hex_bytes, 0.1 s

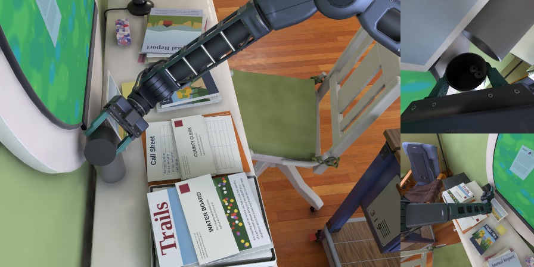R -247 727 511, -59 15 -79, 57 77 -28, 75. Camera 897, 0 80 60, 100 0 0

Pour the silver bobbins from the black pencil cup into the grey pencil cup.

8057FE7F981F7E7820680
